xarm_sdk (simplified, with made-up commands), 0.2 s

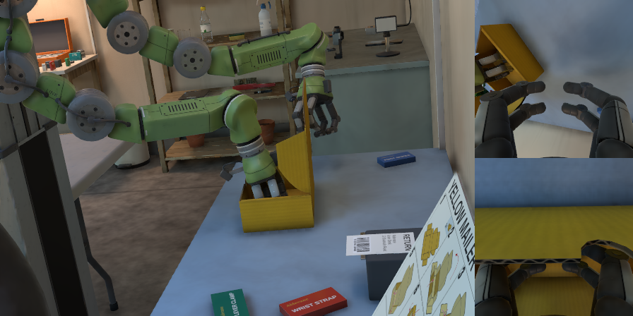R 509 -19 3, 26 2 -97, -9 100 0, 23, tips 18 -20 128, 18 19 128, -18 20 131, -18 -20 130. L 589 214 104, 3 -50 -87, 51 76 -41, 24, tips 18 20 130, 18 -20 131, -18 -20 130, -18 20 131. Base. Camera 766 -1410 594, -22 93 -30, 97 19 -13
right.set_servo_cartesian([508.7, -19.3, 3.4, -179.8, 15.0, -174.7])
right.set_gripper_position(155)
right.move_thumb(18.5, -20.0, 128.1)
right.move_index(18.4, 18.9, 127.9)
right.move_middle(-18.4, 19.8, 130.8)
right.move_ring(-18.4, -20.3, 130.4)
left.set_servo_cartesian([588.9, 214.3, 103.5, -154.5, 16.2, 153.7])
left.set_gripper_position(163)
left.move_thumb(18.4, 20.2, 130.4)
left.move_index(18.4, -19.9, 130.8)
left.move_middle(-18.4, -19.6, 130.4)
left.move_ring(-18.4, 20.0, 130.6)
base.move(0.0, 0.0, 0.0)

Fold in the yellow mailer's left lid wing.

right.set_servo_cartesian([507.0, -20.4, -9.5, -180.1, 14.9, -175.0])
right.set_gripper_position(116)
right.move_thumb(18.4, -17.0, 128.1)
right.move_index(18.4, 13.0, 126.9)
right.move_middle(-18.4, 11.8, 126.8)
right.move_ring(-18.4, -12.3, 126.4)
left.set_servo_cartesian([560.0, 196.7, 100.3, -153.9, 15.6, 156.9])
left.set_gripper_position(162)
left.move_index(18.4, -20.1, 130.9)
left.move_middle(-18.4, -19.7, 130.8)
left.move_ring(-18.4, 19.6, 130.9)
base.move(0.2, 0.1, 0.1)
